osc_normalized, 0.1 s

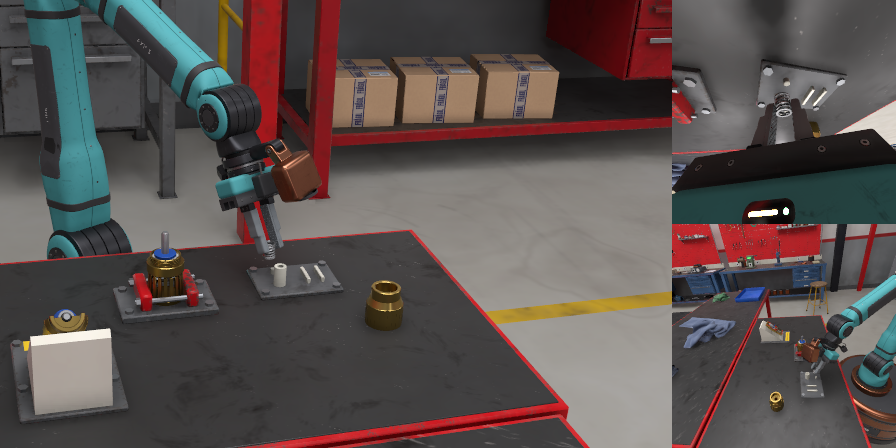R 567 96 65, 47 9 -88, -18 98 1, 21. Camera 1955 -809 865, -73 54 -42, 57 82 6

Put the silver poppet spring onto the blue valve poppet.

[-0.002, -0.133, 0.069, -0.012, -0.005, -0.055, 0.67]
